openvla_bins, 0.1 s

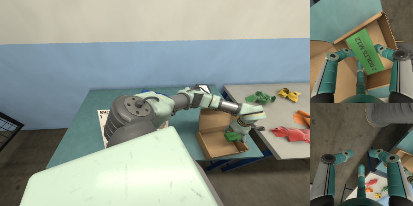R 395 378 60, 0 67 74, -1 -74 67, 44, tips 0 -30 147, 26 15 147, -26 15 147. L 494 196 654, 19 63 75, 18 73 -66, 39, tips 0 43 147, 17 -12 144, -14 -13 144. Base. Head 69 48. Camera 742, 0 -67 -74

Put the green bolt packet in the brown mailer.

128 128 128 128 128 128 80 128 128 128 128 128 128 128 128 128 127 139 137 128 124 124 43 128 128 128 128 128 128 128 128 128 128 128 128 128 128
